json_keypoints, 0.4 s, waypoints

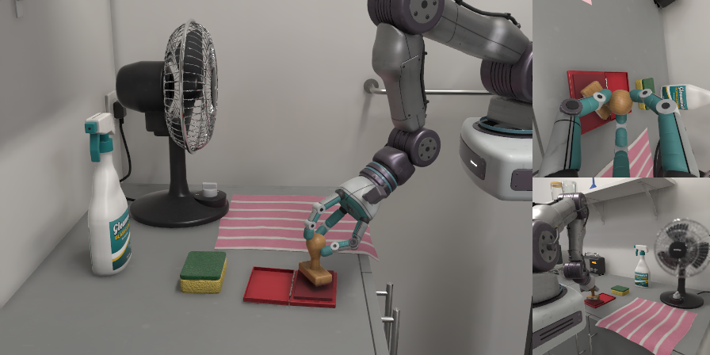R 416 224 86, 69 43 -58, 71 -58 41, 25, tips 0 -20 123, 16 9 122, -16 9 123. Camera 438 1183 504, 6 -95 -31, -100 -6 0
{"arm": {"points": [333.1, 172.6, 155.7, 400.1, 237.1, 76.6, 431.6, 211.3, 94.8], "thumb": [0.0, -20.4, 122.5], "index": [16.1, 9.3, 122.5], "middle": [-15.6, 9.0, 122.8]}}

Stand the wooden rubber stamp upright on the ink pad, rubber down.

{"arm": {"points": [333.3, 173.0, 153.0, 405.7, 233.1, 77.0, 426.8, 215.7, 89.2], "thumb": [0.0, -3.6, 114.6], "index": [-2.9, -3.7, 111.5], "middle": [3.4, -4.0, 110.7]}}
